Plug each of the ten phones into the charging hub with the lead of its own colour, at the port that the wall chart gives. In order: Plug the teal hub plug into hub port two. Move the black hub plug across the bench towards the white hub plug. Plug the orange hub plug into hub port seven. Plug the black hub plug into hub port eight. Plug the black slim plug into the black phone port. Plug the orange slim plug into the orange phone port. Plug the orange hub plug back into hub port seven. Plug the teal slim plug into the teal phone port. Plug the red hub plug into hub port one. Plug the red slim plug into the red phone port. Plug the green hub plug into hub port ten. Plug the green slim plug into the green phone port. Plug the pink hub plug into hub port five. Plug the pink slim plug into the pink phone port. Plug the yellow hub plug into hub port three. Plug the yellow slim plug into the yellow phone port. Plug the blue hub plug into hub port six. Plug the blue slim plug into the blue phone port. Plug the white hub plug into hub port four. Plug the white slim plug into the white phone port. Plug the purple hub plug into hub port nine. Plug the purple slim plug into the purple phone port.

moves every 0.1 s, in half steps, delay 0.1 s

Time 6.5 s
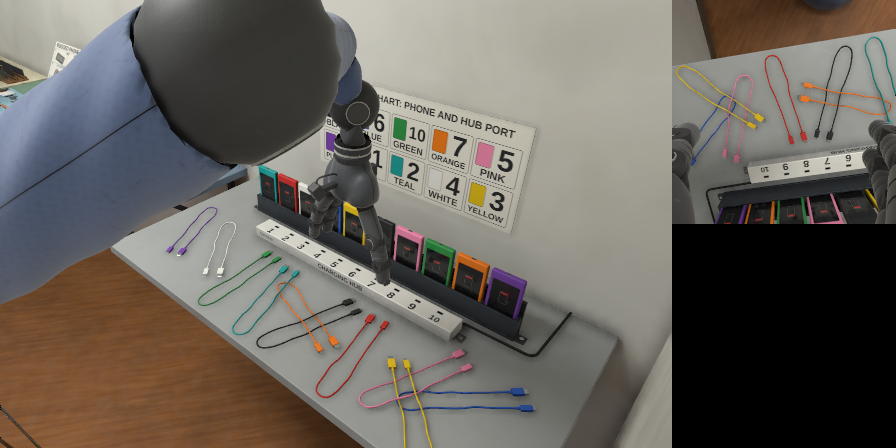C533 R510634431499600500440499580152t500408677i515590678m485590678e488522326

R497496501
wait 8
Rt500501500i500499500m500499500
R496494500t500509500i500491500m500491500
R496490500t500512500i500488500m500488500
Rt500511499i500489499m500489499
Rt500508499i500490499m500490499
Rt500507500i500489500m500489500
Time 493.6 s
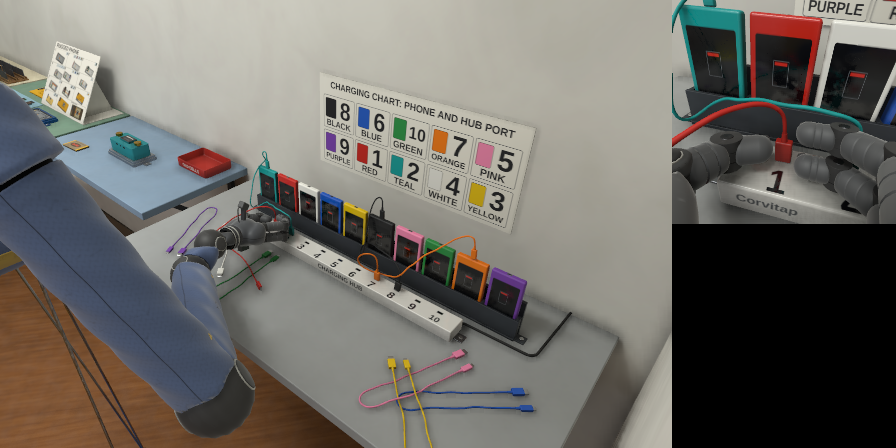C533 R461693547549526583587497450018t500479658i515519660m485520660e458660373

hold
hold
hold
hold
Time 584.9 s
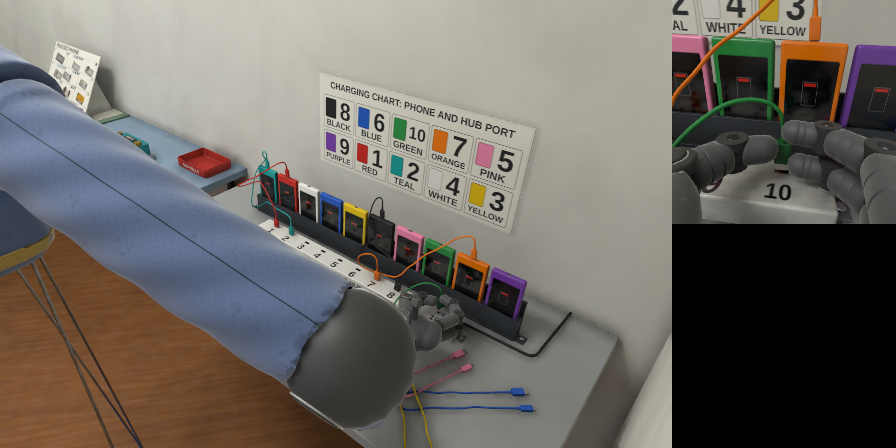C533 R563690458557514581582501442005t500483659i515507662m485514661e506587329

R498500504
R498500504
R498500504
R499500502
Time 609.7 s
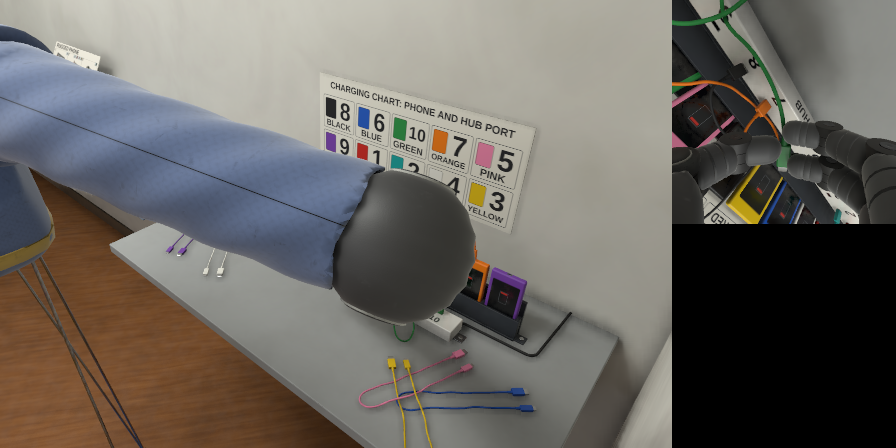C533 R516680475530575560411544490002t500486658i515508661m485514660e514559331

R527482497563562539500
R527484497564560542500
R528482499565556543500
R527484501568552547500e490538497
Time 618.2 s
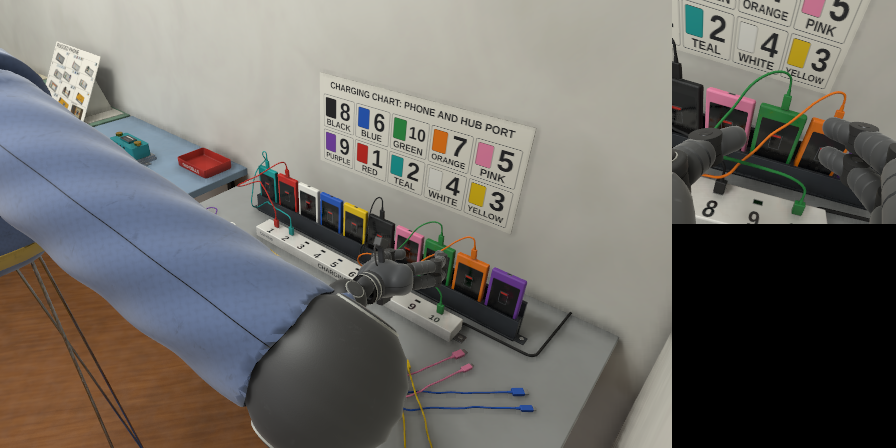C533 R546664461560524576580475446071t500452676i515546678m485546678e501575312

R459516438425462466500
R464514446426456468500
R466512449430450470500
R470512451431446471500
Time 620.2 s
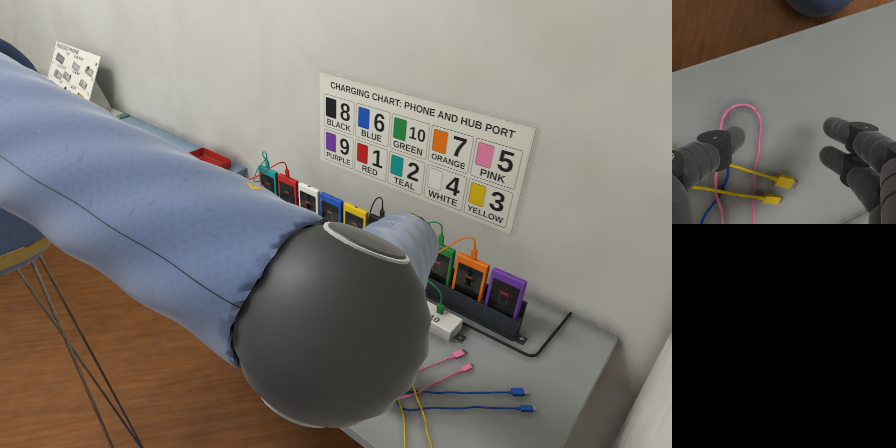C533 R517694415490598519454478586072t500452676i515546678m485546678e502556307

hold
hold
R497504501500502500500
R497510501
R497516501
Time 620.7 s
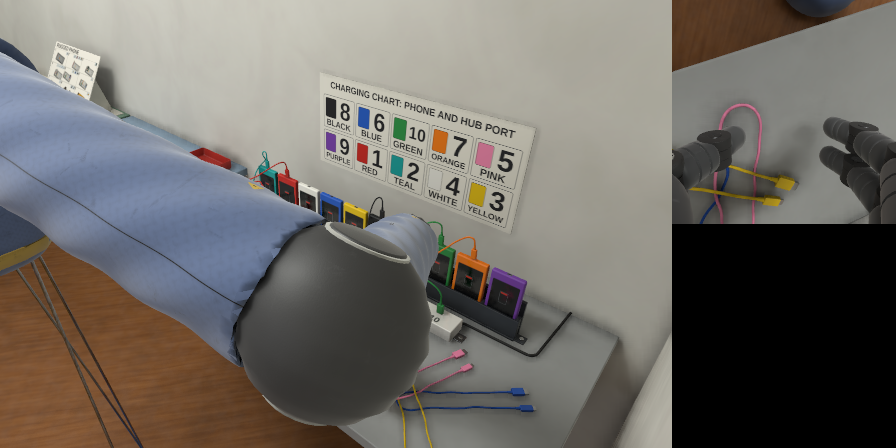C533 R517694415490598519455479587072t500452676i515546678m485546678e502556308

R497516501
R493518501
R490514497
R485506494
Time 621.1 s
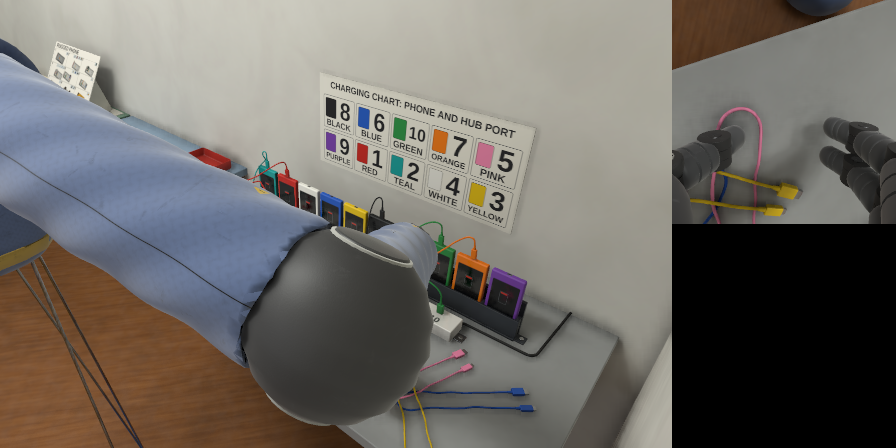C533 R517698415490598519455479587072t500452676i515546678m485546678e502558309

R480502491
R475502486t500499501
R472502485
R468502483t500498501
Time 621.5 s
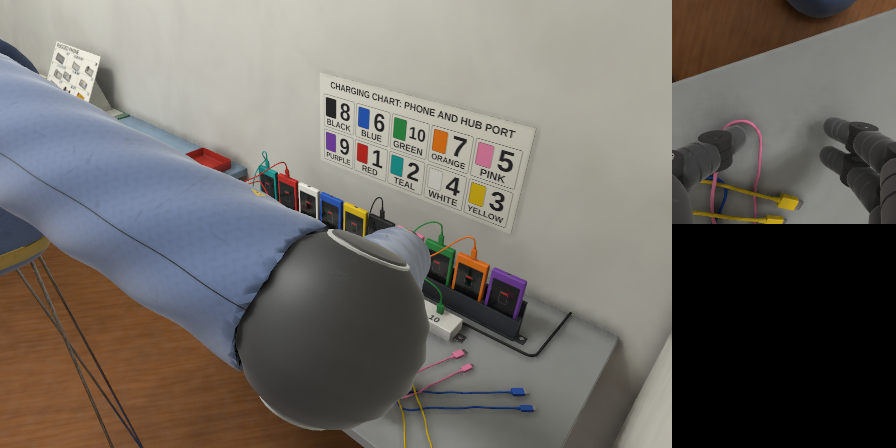C533 R514699414490598518455479587070t500454676i515546678m485546678e502558308

R467502482t500497501
R467502482
R468500483t500496501
R479490488
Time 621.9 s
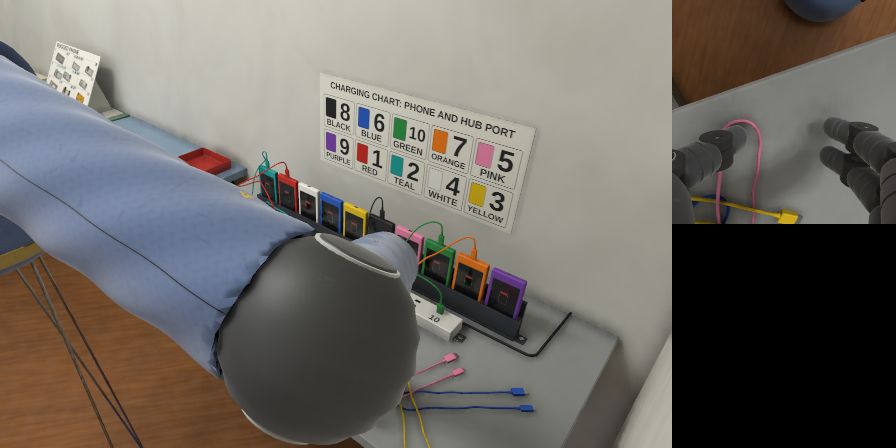C533 R509699410491598518455480587070t500454676i515546678m485546678e500557305

R487478495
R496468500t500499500
R497464501t500501500
R496468500
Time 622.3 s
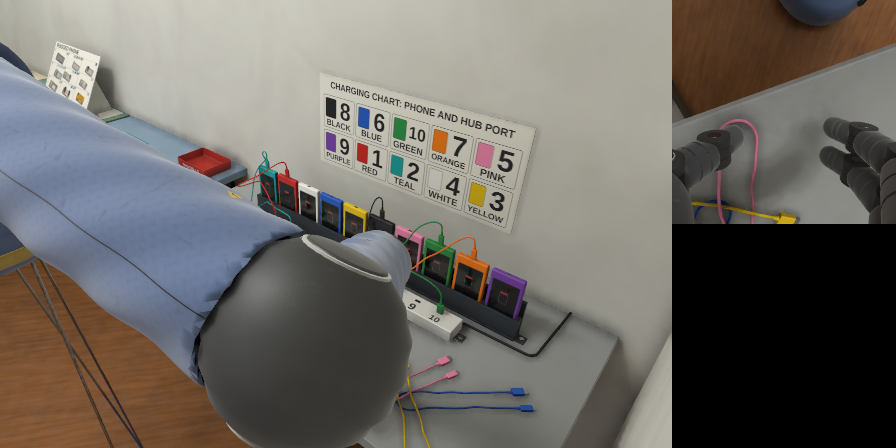C533 R506696409490598519455479587073t500450677i515546678m485546678e498554302

R496474500
R498484499
hold
hold
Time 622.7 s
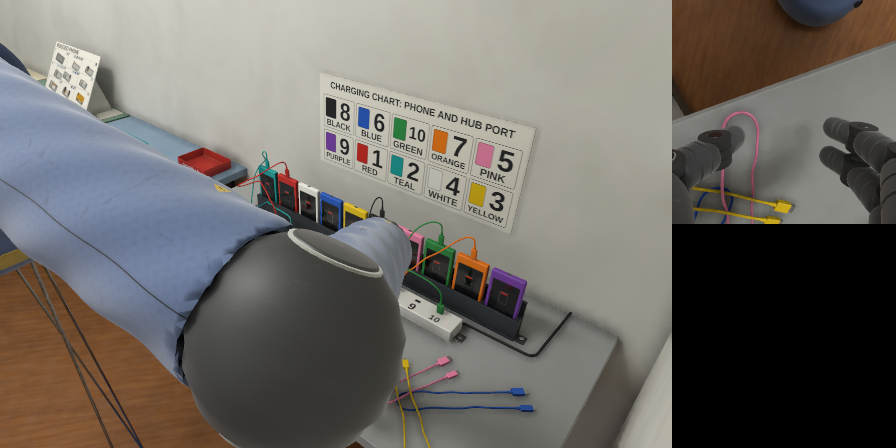C533 R506691409490598519455479587072t500451677i515546678m485546678e497553300

R497498501
R497496501t500504494i500496493m500496493
R505490503t500509489i500488482m500488482
R518484508501498498500t500511483i500489483m500489483
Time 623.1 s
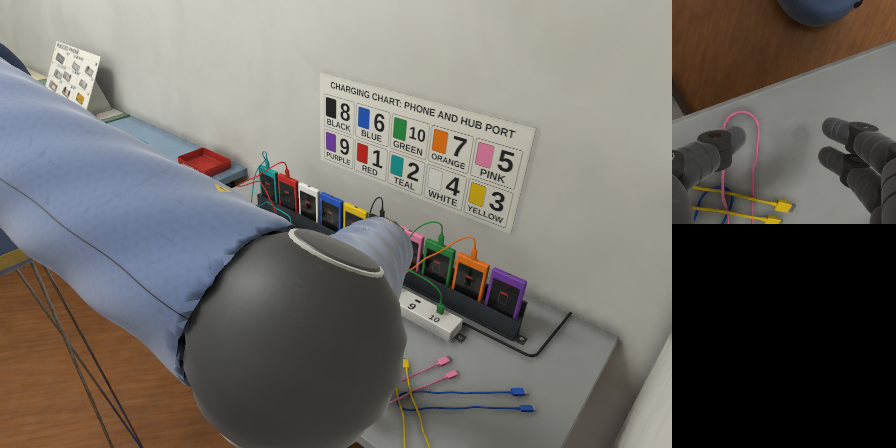C533 R506691409490598519455479587066t500454674i515543675m485543675e497553300

R549484518502494492500t500511487i500490489m500490489
R582488529501492487500t500508492i500490497m500490497
R606490540498490483500i500490499m500489499e530512542
R616494546495490479500t500503499i500489500m500489500
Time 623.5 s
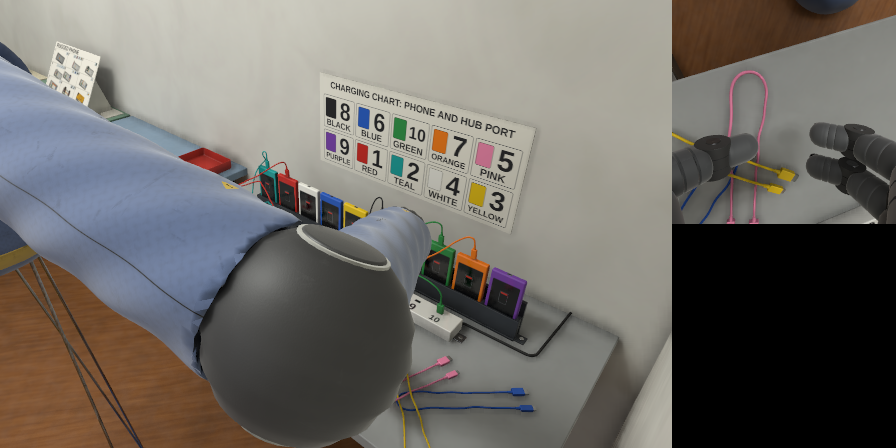C533 R519689413495598519450481585038t500468659i515529661m485529660e499553303

R621494549490494476500t500504500i500494500m500495500
R619492550485498478500t500506500i500496500m500496500
R615486552483504481500t500506500
R605486549481510485500t500505500e547522597
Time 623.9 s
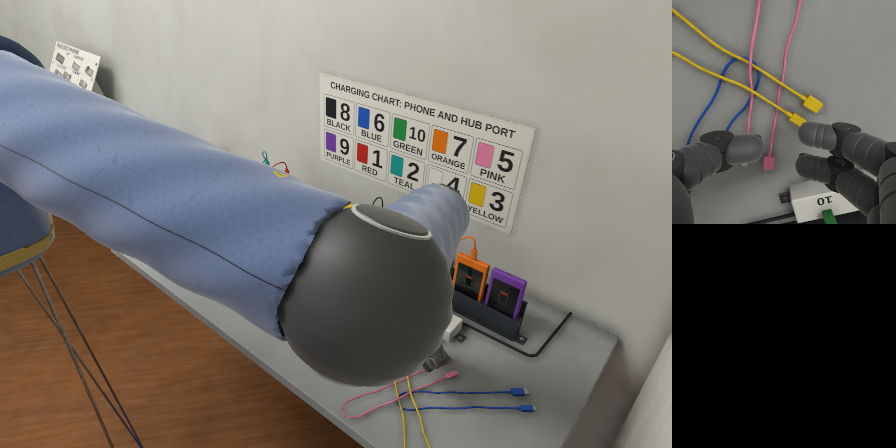C533 R545688423508599512445494583026t500473659i515521660m485521660e507558316

R589486545482514490500t500504500e544514598
R568490538487516495500t500499500
R538502523492512498500t500503499i500496499m500497499
R513510509496506500500t500503500i500499500m500499500
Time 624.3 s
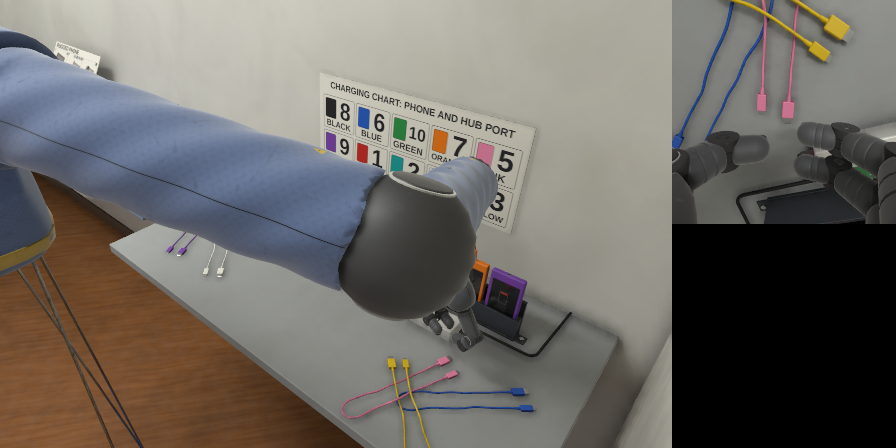C533 R563687431513599501453505588022t500476659i515520660m485520660e515561334

R499510502t500504499i500497499m500498499
R497502501t500501500i500501500m500501500
hold
hold
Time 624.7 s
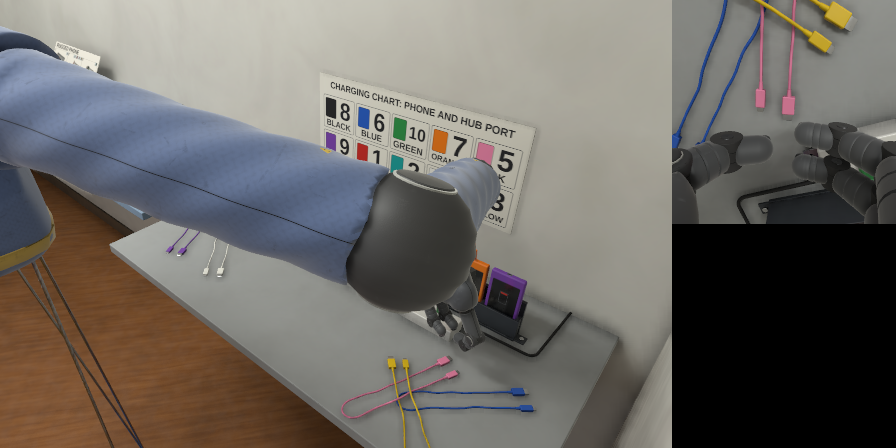C533 R564689432512599500454506589017t500479658i515518660m485518660e517563338

R491504500
R485516494501498498500
R476532489
R474542485499498497500
